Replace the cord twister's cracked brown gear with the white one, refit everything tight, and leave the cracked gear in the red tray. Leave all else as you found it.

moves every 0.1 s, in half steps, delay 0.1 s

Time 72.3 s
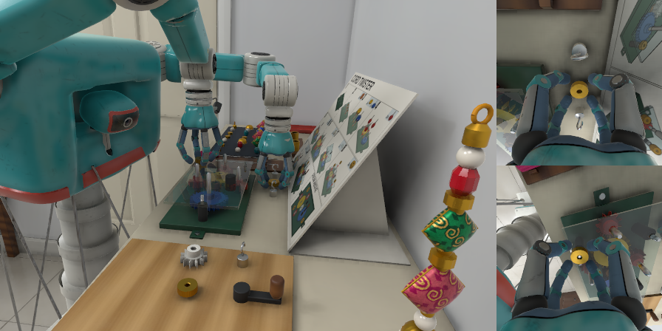C520 R473565431500600500540500408034t500476623i524500623m500524623r476500623e462476369 L518577429500600500578500562039t500527623i526500623m500474623r474500623e508517501

R497500500t500505500i495500500m500496500r506500500
Rt500501500i495500500m500495500r506500500
Rt500499500i495500500
Rm500498500r501500499
Rt500507497i492500496m500492496r511500494
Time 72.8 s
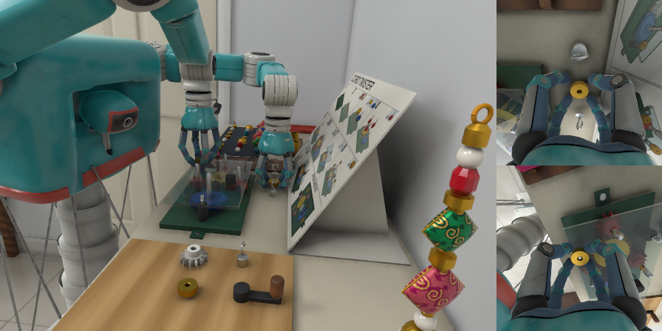C520 R473565431500600500540500408026t500480623i518500623m500519623r481500625e462476369 L518577429500600500578500562039t500527623i526500623m500474623r474500623e508517501

R499500499t500513494i484500491m500484491r519500489
Rt500517492i478500487m500478487r526500485
R499498499500480500500t500514493m500479488
R499498499500446500500
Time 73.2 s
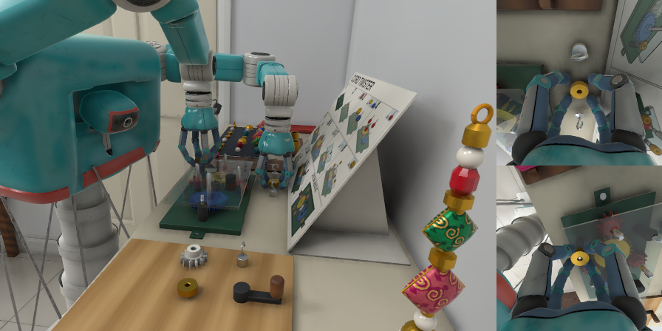C520 R473565431500600500541500409020t500484622i517500622m500518622r482500624e462476369 L518577429500600500578500562039t500527623i526500623m500474623r474500623e508517501

R500498497500416500500t500512494m500479489e510520487
R501498496499394499500
R506498494500380497500t500507496
R513500493500376497500t500506496m500472487e511528483
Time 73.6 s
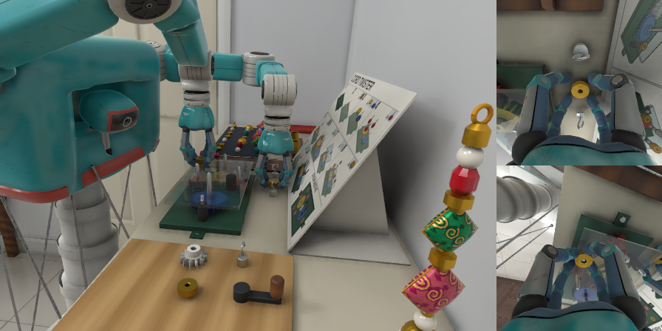C520 R471565432499600500588501452021t500492619i515500622m500526624r484500623e464480367 L517577429500600500578500562039t500527623i526500623m500474623r474500623e508516501

R510500496500378497500i481500489m500474488r519500489e510528487
R511500500500380497500t500508495m500476489e508526488
R511500503501378499500m500475488e508526488
R510500504501378499500i481499489r519499489e508526491
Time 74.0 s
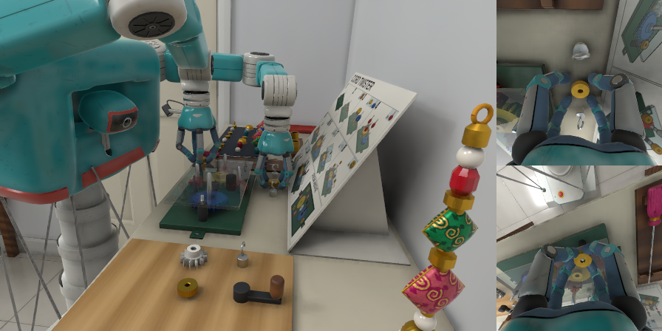C520 R472565430500600499592501539020t500490619i515500622m500523623r486500622e466486364 L517577429500600500578500562039t500527623i526500623m500474623r474500623e508517501

R509500508501380499500e508528494
R507500510503380500500i481499489r519499489e507526496
R505500513501380501500t500507496m500474487r520500488e506522497
R502498513500378500500e506522503
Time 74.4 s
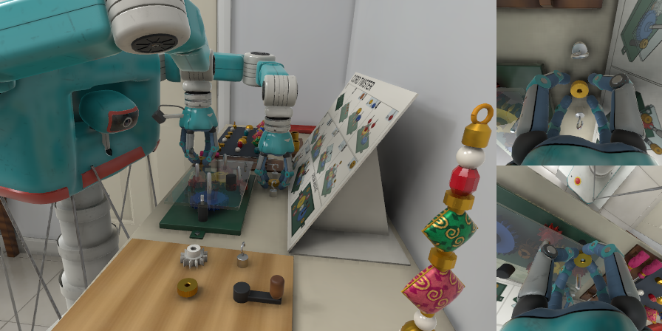C520 R473565429500600500527500596020t500490619i516500622m500523623r486500622e467491361 L517577429500600500578500562039t500527623i526500623m500474623r474500623e508517501

R497498514501378499500e506524503
R495500514503378500500e506524503
R493500513501378501500e504518501
R489500512501378501500
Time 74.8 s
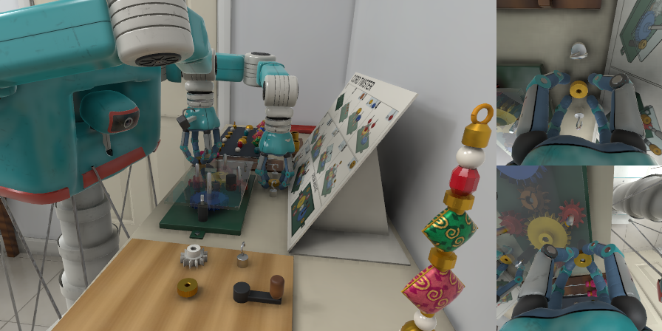C520 R474565430501600500442501581020t500490619i516500622m500523623r486500622e468495360 L518577429500600500578500562039t500527623i526500623m500474623r474500623e508517501

R487500510500378500500
R485500507499378501500
R485500505499378501500e503516503
R484500502500376503500e501510499
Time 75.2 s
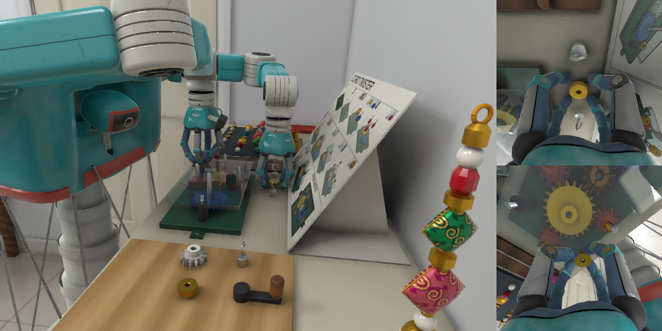C520 R475565431501600500400501507020t500490619i515500622m500523623r486500622e469499360 L518577429500600500578500562039t500527623i526500623m500474623r474500623e508516501

R484500499499376501500
R484500496499378501500
R487500493499388501500t500503498i490500495m500486495r511500495
R488500492499400501500t500501500i499500500m500500501r501500500
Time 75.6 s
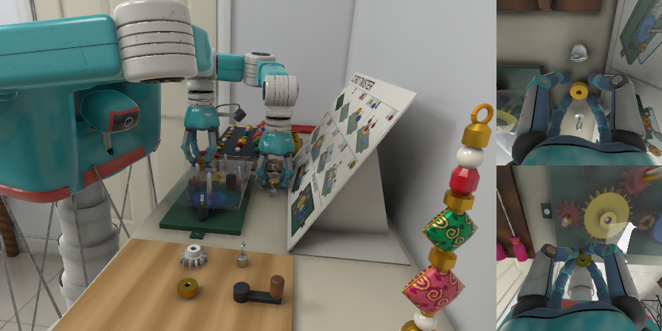C520 R474565432500600501440501420020t500489619i516500622m500523623r485500622e469502360 L518577429500600500578500562039t500527623i526500623m500474623r474500623e508516501

R490500490497454500500t500499500i501500500m500502500r499500500e500500494
R494500489497536500500t500498500i502500500m500503500r498500500e498490496
R494500492499594501500t500498499i502500499m500504499r497500499e500488497
R494500494500616500500t500499499i502500499r497500499
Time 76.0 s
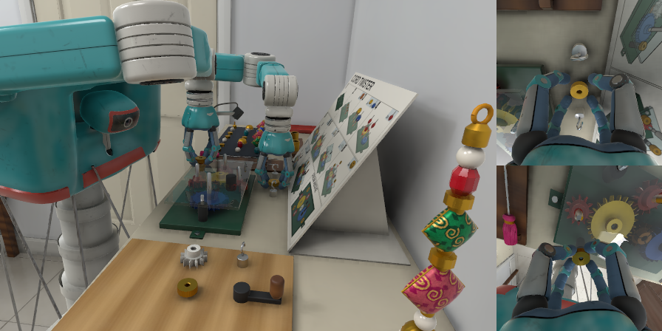C520 R473565431500600500439500421027t500485621i519500623m500525624r482500623e469502360 L518577429500600500578500562039t500527623i526500623m500474623r474500623e508517501

R497500497500620500500i502500499m500501500r497500499
R497498497500620500500m500498500r498500500
R497498497499620501500t500502498e497482503
R497498500499620501500
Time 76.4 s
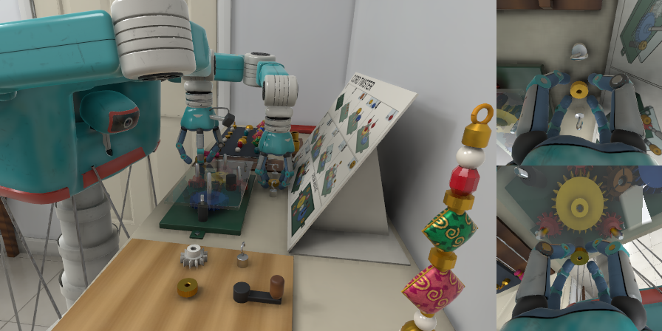C520 R473565431500600500400500497031t500482621i521500622m500526623r480500622e469500360 L518577429500600500578500562039t500527623i526500623m500474623r474500623e508517501

R497498500500620500500t500503498
R497498500500620500500t500503498
R497496500500618500500t500504498e496480504
R496496502500620500500
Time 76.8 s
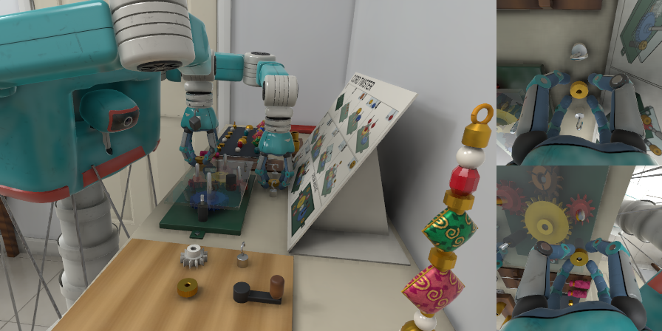C520 R473565431500600500435500576029t500483620i522500622m500525623r480500622e469497360 L518577429500600500578500562039t500527623i526500623m500474623r474500623e508516501

R499496501500620500500
R504496501501620499500t500504498r501500500
R514498500500622497500t500505499m500495499r506500499e496482504
R511502500500622500500r508500498e494476506
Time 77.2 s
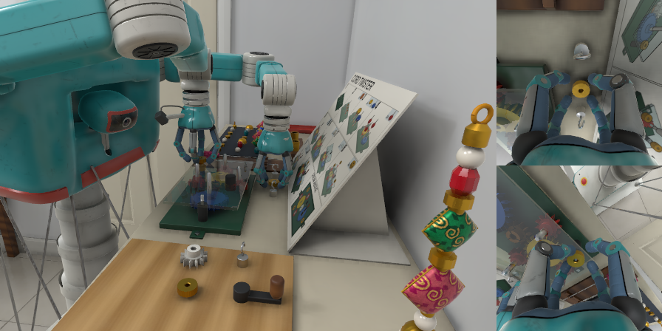C520 R472565431500600500518500598029t500484619i522500622m500526624r476500623e468493361 L517577429500600500578500562039t500527623i526500623m500474623r474500623e508517501

R501498501500622500500m500499500r503500499e495478509
R499498504500620500500m500501500
R500498503500618500500
R500498503501620499500e492474512
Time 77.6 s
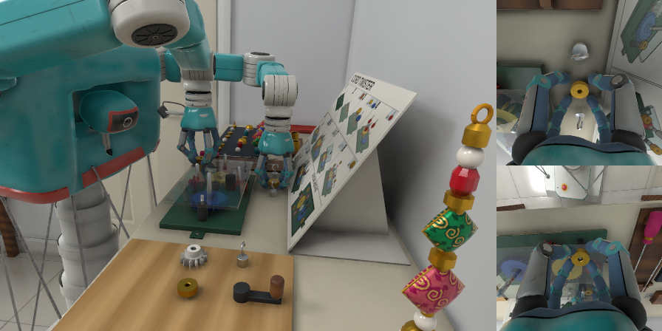C520 R473565431500600500593500537026t500484620i522500622m500524623r480500622e466488363 L518577429500600500578500562039t500527623i526500623m500474623r474500623e508517501

R500498503501620499500
R502498504500620500500t500503498
R501498501500620500500t500494503i498500501m500496500r503500501e490474516
R501498501500620500500
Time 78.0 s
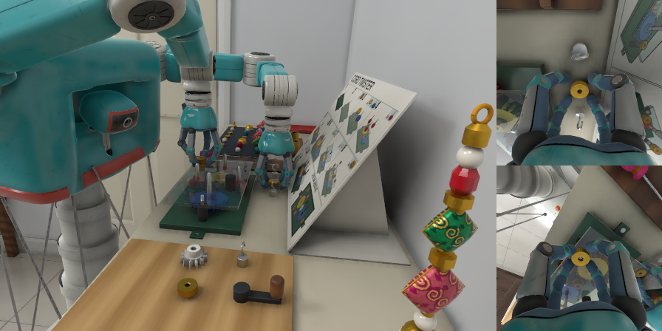C520 R473565431500600500592500460027t500484620i522500622m500524623r480500622e465483365 L517577429500600500578500562039t500527623i526500623m500474623r474500623e508517501

R501498501500618500500t500495503m500496501r503500501e486468517
R499498501500614500500i497500501m500495500r503500500
R499498501500562500500i496500500m500495500r499500500
R499500501500472500500i496500500m500495500
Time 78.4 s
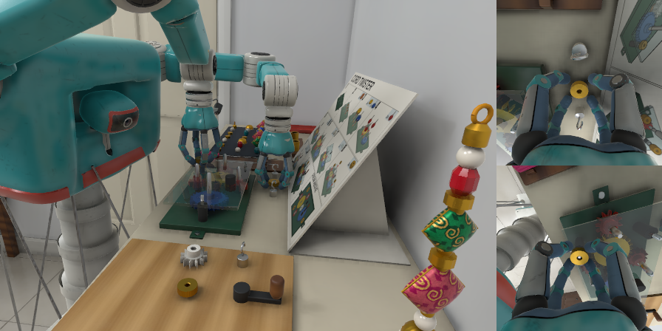C520 R473565431500600500532500405028t500478623i520500623m500519623r482500624e462477368 L517577429500600500578500562039t500527623i526500623m500474623r474500623e508517501

R497500500500408500500t500505498i495500497m500494497r508500497
R499500501501384499500t500511495i487500493m500486493r517500492e512528484
R499500501500380500500t500516492i479500488m500479487r524500487
R497498503500378500500i479500488m500479488
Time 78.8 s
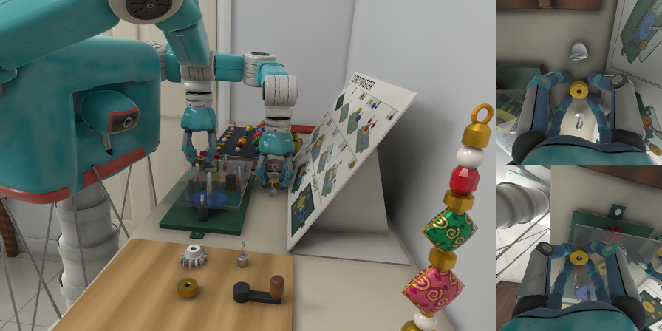C520 R473565431500600500583500444021t500482622i518500622m500517622r484500623e464480366 L518577429500600500578500562039t500527623i526500623m500474623r474500623e508517501

R497496503500378500500i479500488e510526487
R497496503500380500500t500512494
R496496502500380500500
R496496502500380500500e507522490
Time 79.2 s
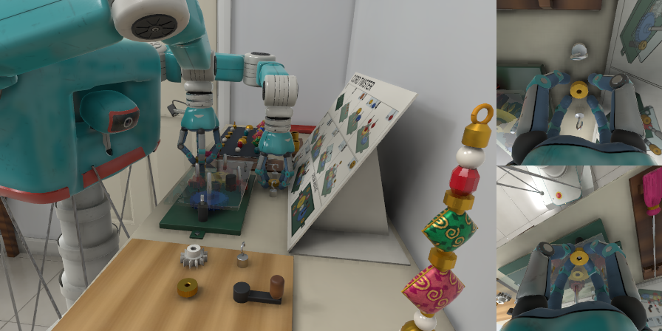C520 R473565431500600499595500530020t500483622i517500622m500516622r484500622e466486364 L518577429500600500578500562039t500527623i526500623m500474623r474500623e508517501

R496496502500380500500
R496496502500380500500
R496496502500382500500e504518493
R494496500500382500500
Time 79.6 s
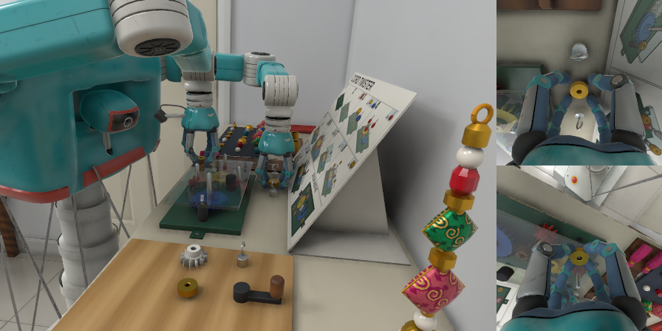C520 R473565431500600500536500593020t500483622i517500622m500516622r484500622e468492362 L518577429500600500578500562039t500527623i526500623m500474623r474500623e508516501

R496496499500380500500
R496496499500380500500e503514494
R496496499499382499500
R496496499499380499500i480501489r522501487
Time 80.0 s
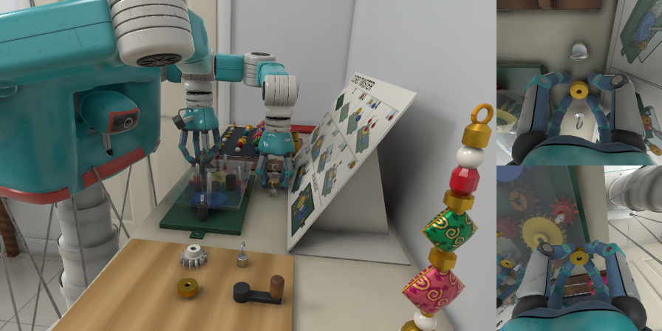C520 R473565431500600500450500587020t500483622i517500622m500516622r484500622e468495361 L518577429500600500578500562039t500527623i526500623m500474623r474500623e508517501

R497496497500380500500e503516494
R497496497500380500500
R499496499499380499500
R499496499499380499500e501508499
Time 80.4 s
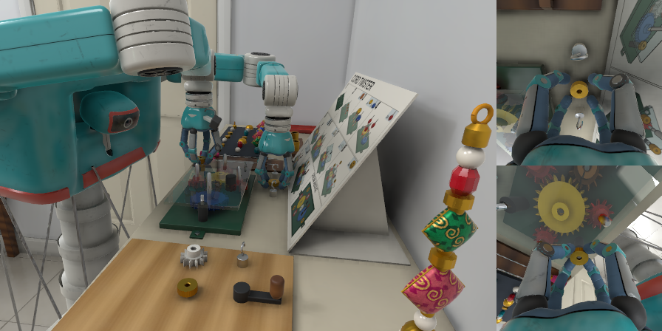C520 R473565431500600500401500515020t500482622i517500622m500516622r484500622e469499360 L518577429500600500578500562039t500527623i526500623m500474623r474500623e508517501

R499496499500380500500
R499496499500382500500
R499496499500382500500t500506497i489501495m500490495r512501494
R500496500500384500500t500501500i499500500m500499500r501500500e501508499
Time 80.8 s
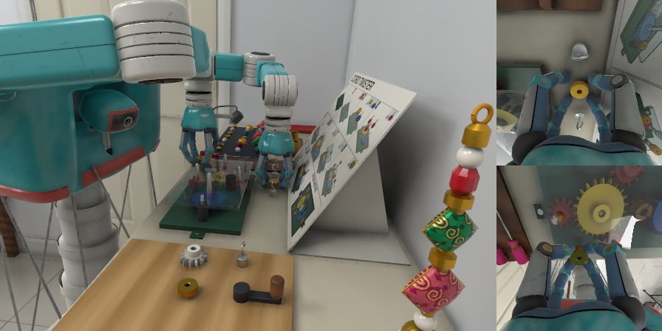C520 R473565431500600500426500433020t500482622i517500622m500516622r484500622e469502360 L518577429500600500578500562039t500527623i526500623m500474623r474500623e508516501

R500496500501412499500t500499500i501500500m500501500r499500500
R500496500501458499500t500497500i502500500m500502500r497500500
Rt500497500i503500500m500503500r497500500
hold
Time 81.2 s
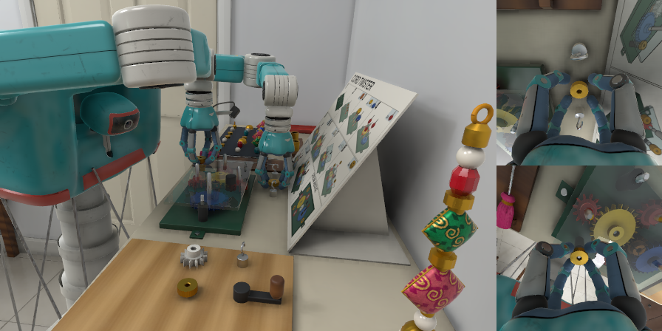C520 R473565431500600500469500405025t500480622i520500623m500519623r481500623e470503359 L518577429500600500578500562039t500527623i526500623m500474623r474500623e508517501

Ri502500500
R497498500500526500500t500499500i502500500m500503500r496500500
R497498500500570500500t500498500i502500500m500503500
R499498501500602500500m500503500
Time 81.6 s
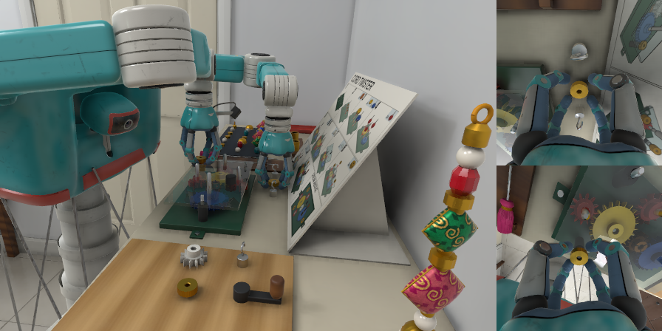C520 R473565431500600500455500411030t500478622i522500623m500521623r479500623e470503359 L518577429500600500578500562039t500527623i526500623m500474623r474500623e508517501

R499498501499614501500t500498501e500488503
R497498500499618501500i501500500r499500500
R497496500500620500500
R497498500500620500500m500501500e497484500
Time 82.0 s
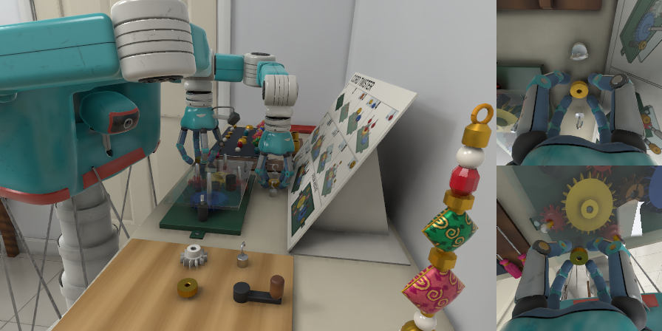C520 R473565431500600500403500475034t500476623i523500623m500523623r476500623e469501360 L518577429500600500578500562039t500527623i526500623m500474623r474500623e508517501

R500498500500620500500
R499498501500620500500
R497498500500620500500e497484506
R497498500499620501500
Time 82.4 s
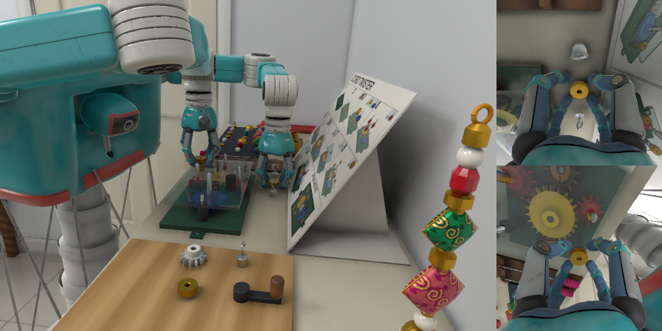C520 R473565431500600500420500561035t500476623i524500623m500524623r476500623e469498360 L518577429500600500578500562039t500527623i526500623m500474623r474500623e508517501

R499498501500618500500
R499498501500618500500e496480507
R497498500500618500500
R499498501500618500500
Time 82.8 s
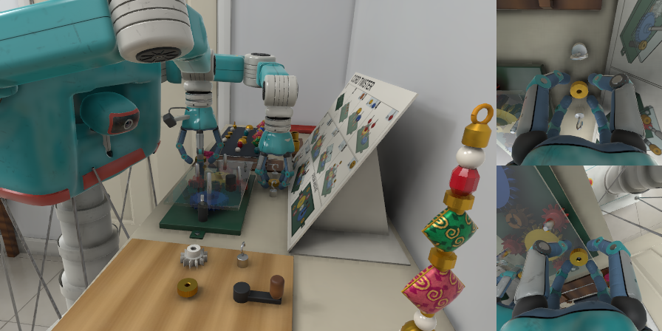C520 R473565431500600500497500600035t500476623i524500623m500524623r476500623e468494361 L518577429500600500578500562039t500527623i526500623m500474623r474500623e508517501

R500498500501618501500e494480506
R500498500501618501500
R497498500500620500500
R497498500500618500500e493478510
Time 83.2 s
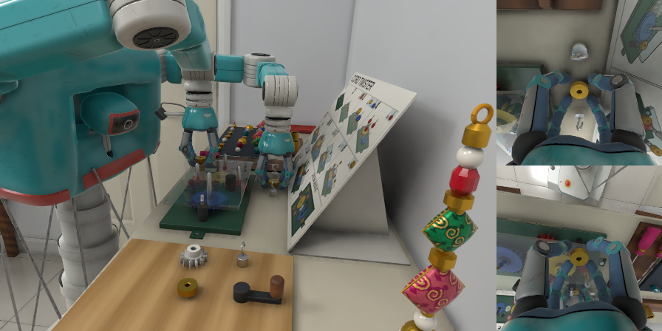C520 R473565431500600500576500565035t500476623i524500623m500524623r476500623e467489362 L518577429500600500578500562039t500527623i526500623m500474623r474500623e508517501

R499498501500618500500
R499498501500620500500e490472513
R497498500500620500500
R497498500500620500500t500505500i496500500m500496500r504500500
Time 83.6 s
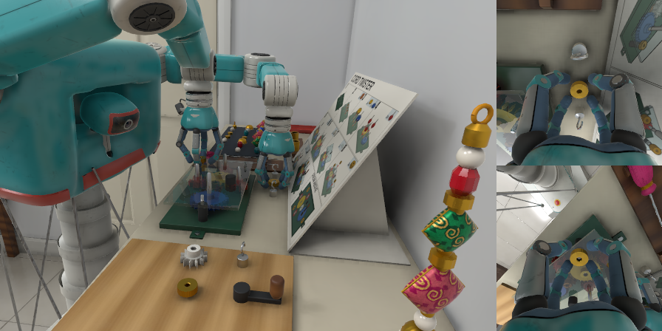C520 R473565431500600500598500481035t500476623i524500623m500524623r476500623e465484365 L518577429500600500578500562039t500527623i526500623m500474623r474500623e508517501

R497498500500618500500e488472516
R500498500500616500500t500505500
R499498501500614500500t500505500i496500501m500496501r504500501e483468520
R500498500500562500500t500501500i496500501m500496501r504500501
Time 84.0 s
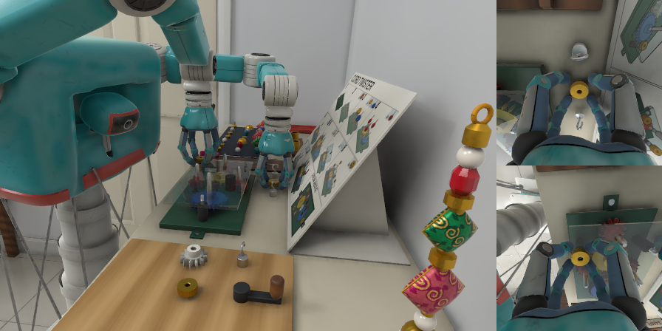C520 R472565431500600500548500412028t500479624i521500623m500520623r480500623e462478368 L517577429500600500578500562039t500527623i526500623m500474623r474500623e508517501

R507498498500474497500i501500500m500501500r504500500
R508500497501410499500t500510495i489500495m500490495r508500495
R504500498500386500500t500518491i481500489m500481489r516500490e517532480
R500498500500382500500t500520489i475500485m500475485r523500485
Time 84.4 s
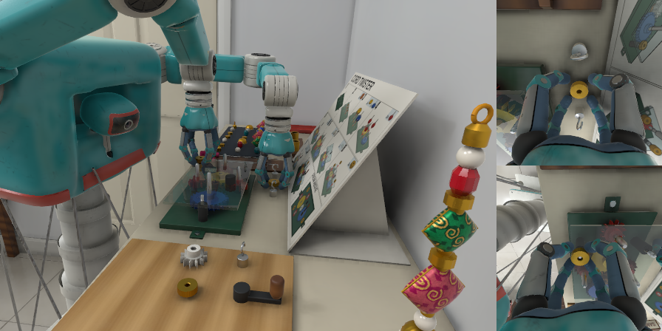C520 R473565431500600500569500428023t500482623i519500622m500518622r484500622e462478367 L518577429500600500578500562039t500527623i526500623m500474623r474500623e508517501

R499496501501380499500t500515492i479500488m500480489r520500488
R499496501501380499500t500510495i484500492m500485492r515500492e510526487
R499494501500380500500
R497494503499382499500
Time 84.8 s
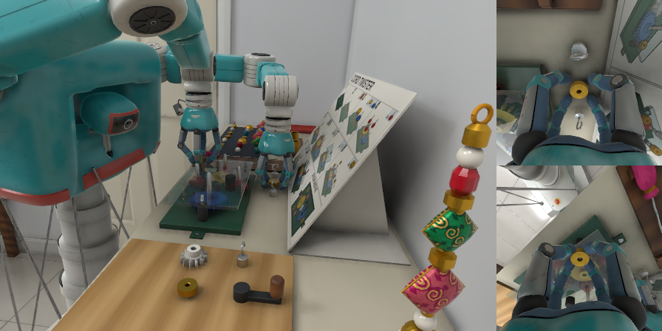C520 R473565431500600500600500509020t500484622i518500622m500517622r484500622e465485364 L518577429500600500578500562039t500527623i526500623m500474623r474500623e508517501

R497496503500382500500t500511495i483500492m500483492r517500491e507522493
R497496503500382500500t500513493i481500490m500481490r519500489
R497496503500380500500t500515492i478501488m500479488r521501487
R496496502500380500500i477501487m500478487r522501486e506520494
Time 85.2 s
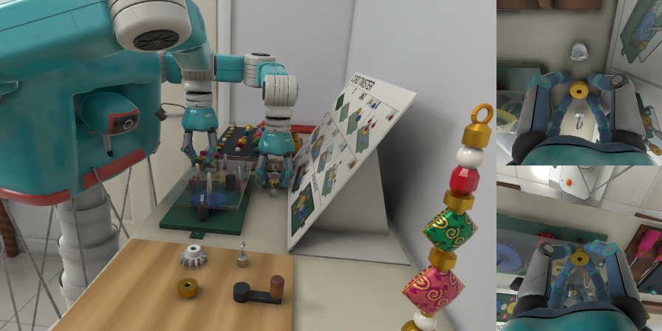C520 R473565431500600500556500583020t500484622i518500622m500517622r484500622e467490362 L518577429500600500578500562039t500527623i526500623m500474623r474500623e508517501

R496496502500380500500
R496496502500380500500i478501487r522501487
R496496502500380500500e503514494
R496496502500380500500
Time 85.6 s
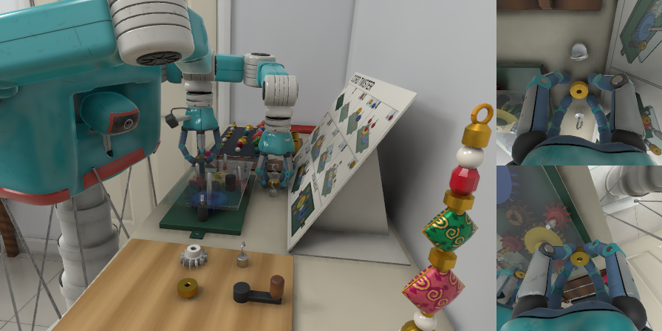C520 R473565431500600500471500596020t500484622i517500622m500517622r484500622e468495361 L518577429500600500578500562039t500527623i526500623m500474623r474500623e508517501

R494494500500380500500
R496494499500382500500
R496496499500382500500e501508496
R496496499500380500500
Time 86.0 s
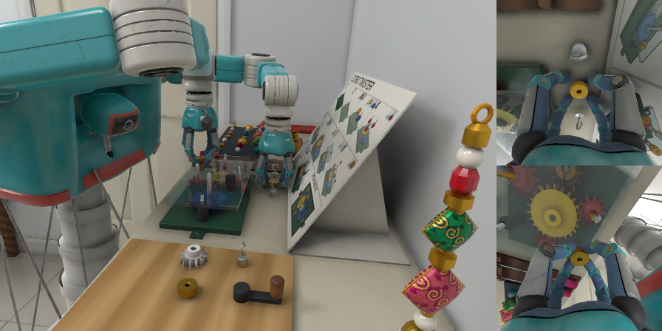C520 R473565431500600500407500537020t500484622i517500622m500517622r484500622e469499360 L518577429500600500578500562039t500527623i526500623m500474623r474500623e508517501

R496496499500380500500i478501487m499478487r522501486
R496496499500382500500
R497496497500380500500i478501487m499478487r522501486e501508499
R499496499500384500500t500508496i488501494m499488494r512501494
